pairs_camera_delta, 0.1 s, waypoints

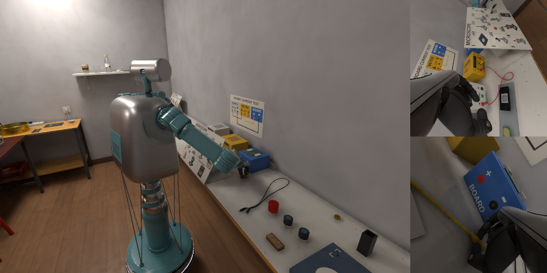R 257 259 1248, 22 94 26, 65 -34 68, 0, tips 17 35 106, 20 56 108, 7 44 65. L -242 -160 1678, 22 77 60, -83 -17 53, 9, tips 18 -30 106, 18 -64 108, 6 -44 74. Base. Camera 698, -4 -93 -36

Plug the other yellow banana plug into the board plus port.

R: position x=-3 y=-26 z=-8 rotation rx=-1.2 ry=-7.3 rz=-4.9 grip=-1 thumb thumb_x=+0 thumb_y=+3 thumb_z=-1 index index_x=-1 index_y=-4 index_z=-1 middle middle_x=+0 middle_y=+0 middle_z=-1 | L: position x=+0 y=+1 z=-1 grip=-1 thumb thumb_x=+0 thumb_y=+0 thumb_z=+0 index index_x=+0 index_y=+0 index_z=+0 middle middle_x=+0 middle_y=+0 middle_z=+0 | base forward=+0 left=+0 turn_left=+0.0
